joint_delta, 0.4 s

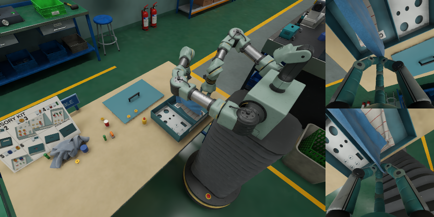R joints 105 11 -107 123 -109 84 60, 344 -1 242, 0 0 -100, -91 -41 0, 0, tips 0 -8 148, 9 5 150, -5 1 147. L joints 85 7 -81 73 -137 118 119, 557 -6 243, 0 0 -100, -7 100 0, 0, tips 0 4 148, 5 -6 147, -10 -5 148. Torso joints 456. Base. Camera 18 794 1062, 42 -48 -77, -70 -71 5

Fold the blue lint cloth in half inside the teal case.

R460448482459465487527507t500514492i478487486m516492489 L465543496535489473505504t500485491i487511490m518511489
